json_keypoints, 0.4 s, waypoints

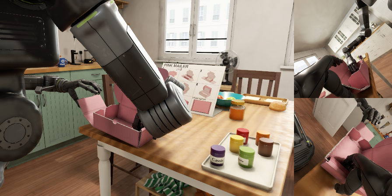R 444 -79 24, 7 0 -100, -16 99 -1, 55, tips 15 8 124, 21 78 124, 4 78 125, -12 75 122, -28 78 110. L 376 174 138, 26 -69 -68, -12 68 -73, 96, tips 15 9 124, 21 -106 124, 4 -106 126, -13 -107 121, -28 -104 102. Base. Camera -186 -553 353, 78 58 -22, 60 -80 1
{"right": {"points": [436.0, -79.9, 143.6, 450.3, -116.2, 24.1, 438.3, -42.6, 23.6], "thumb": [14.9, 8.2, 123.6], "index": [20.8, 77.6, 123.8], "middle": [4.2, 78.0, 125.0], "ring": [-12.4, 75.3, 121.6], "little": [-28.2, 78.3, 110.3]}, "left": {"points": [344.8, 256.3, 219.4, 369.2, 213.2, 95.7, 382.8, 134.7, 180.0], "thumb": [15.3, 9.3, 123.5], "index": [21.2, -105.9, 124.1], "middle": [4.4, -106.2, 125.6], "ring": [-12.5, -107.4, 121.3], "little": [-28.2, -104.3, 102.3]}, "base": [0.0, 0.0, 0.000]}

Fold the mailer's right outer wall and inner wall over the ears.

{"right": {"points": [434.8, -79.1, 135.0, 452.6, -136.1, 15.8, 433.9, -21.7, 14.7], "thumb": [14.9, -12.3, 123.0], "index": [20.7, 115.3, 119.4], "middle": [4.1, 109.8, 124.2], "ring": [-12.4, 106.7, 121.9], "little": [-28.4, 104.4, 103.0]}, "left": {"points": [344.7, 255.8, 219.7, 369.2, 212.7, 95.9, 382.7, 134.3, 180.3], "thumb": [15.3, 8.2, 123.5], "index": [21.2, -106.0, 123.9], "middle": [4.4, -106.0, 125.6], "ring": [-12.6, -107.5, 121.3], "little": [-28.2, -105.0, 102.3]}, "base": [0.0, -0.1, 0.000]}
